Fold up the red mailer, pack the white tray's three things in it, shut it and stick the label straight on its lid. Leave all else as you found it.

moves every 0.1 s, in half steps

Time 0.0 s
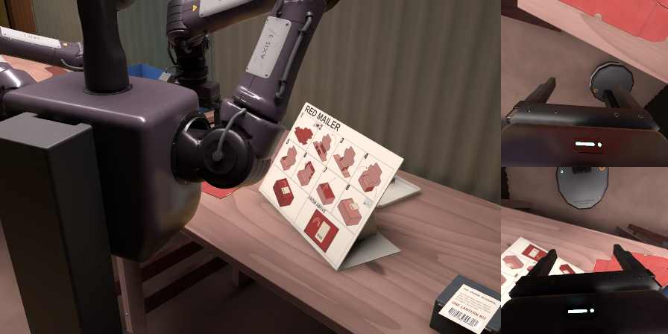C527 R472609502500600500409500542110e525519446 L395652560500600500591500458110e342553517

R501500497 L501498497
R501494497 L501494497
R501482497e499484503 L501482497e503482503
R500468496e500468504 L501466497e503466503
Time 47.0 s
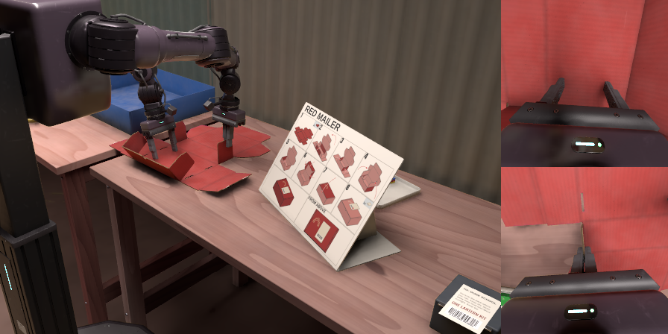C527 R484669623497600495425501567002e479571559 L430681630519597483433500425076e355572648

R495494489517500488500
R495494489515500489500
R493496490514500487500
R493496490514500487500
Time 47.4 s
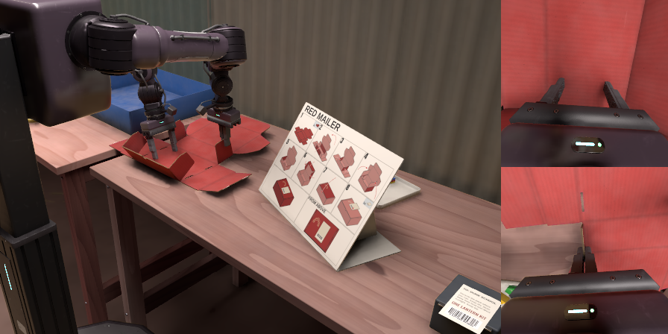C527 R483667621507600507426500567002e489569550 L430681630519597483433500425076e355572648

R493496490514500487500
R490494487515500489500e521488473
R484494479512498493500e519490474
R476492471505498496500
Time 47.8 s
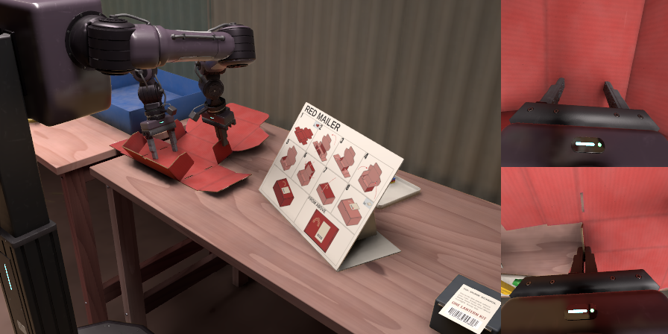C527 R481665619516597519426500567002e494567543 L430681630519597482433500426076e355572648

R468492466
R461494465
R456500465497496508506
R455508463
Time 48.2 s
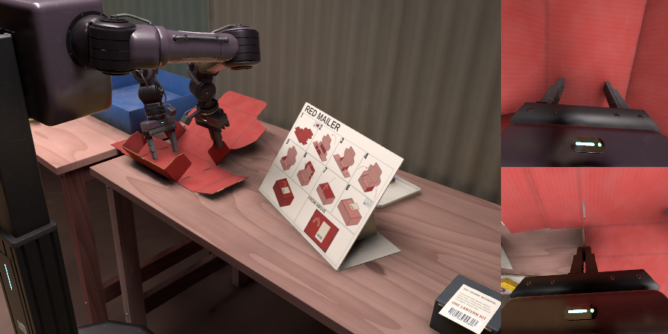C527 R477664612519596521427500568004e496567539 L430681629518597482431500428076e355572648

R454518461
R455528463
R461536467493496505500e498514501
R465540470e495514504
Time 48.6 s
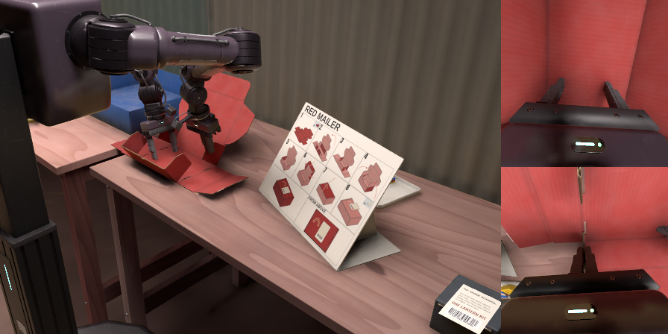C527 R471666606518596520426500568004e497569537 L430681629519597482430500428076e355572648

R474540476
R479540483
R487530490
R495520498
